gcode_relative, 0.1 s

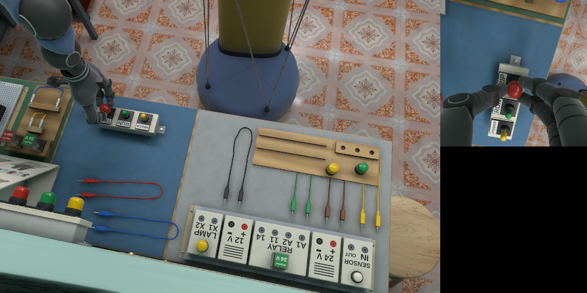R 606 -406 82, 0 0 -100, -100 -4 0, 15, tips 0 -21 176, 15 17 177, -15 18 178. Base. Camera 1008 -27 949, -34 -5 -94, -9 100 -2

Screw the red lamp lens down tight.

G91 G1 X-0.3 Y-0.7 Z-0.2 A-0.1 B0.0 C-10.4 S0.4
